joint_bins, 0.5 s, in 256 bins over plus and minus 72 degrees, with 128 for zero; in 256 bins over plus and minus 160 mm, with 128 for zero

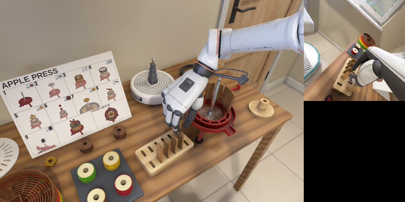R joints -9 27 95 10 89 -149, 537 201 150, 0 0 -100, -46 89 0, 5, tips 21 48 176, 23 85 178, 9 62 106, -14 57 94, -30 55 85. Torso joints 488. Base. Camera 95 372 711, 72 -11 -69, -15 -99 0

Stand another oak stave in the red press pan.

128 129 128 128 128 128 10 128 128 128 128 128 128 128 128 128 128 128 128 128 128 128 128 128 128 128
